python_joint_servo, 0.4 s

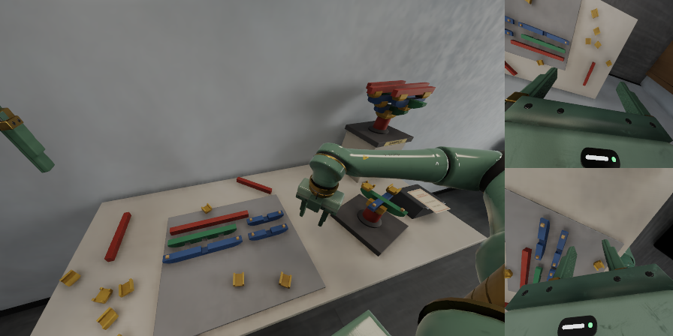R joints 88 75 -93 128 -130 100 82, 361 -326 160, 0 -1 -100, -86 -52 1, 48. L joints 142 41 -116 90 163 -119 84, 470 249 440, 0 0 -100, 0 100 0, 110. Torso joints 349. Base. Head -23 38. Camera 141 -34 599, 73 -31 -62, -39 -92 0
right.servo_j([1.530, 1.305, -1.622, 2.226, -2.264, 1.741, 1.426])
right.gripper.move(0.048)
left.servo_j([2.472, 0.715, -2.020, 1.572, 2.849, -2.080, 1.463])
left.gripper.move(0.110)
torso.move(0.349)
base.move(0.000, 0.000, 0.000)
head.move(-0.400, 0.662)

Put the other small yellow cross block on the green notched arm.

right.servo_j([1.472, 0.991, -1.619, 2.224, -2.353, 1.774, 1.621])
left.servo_j([2.471, 0.716, -2.020, 1.571, 2.848, -2.080, 1.462])
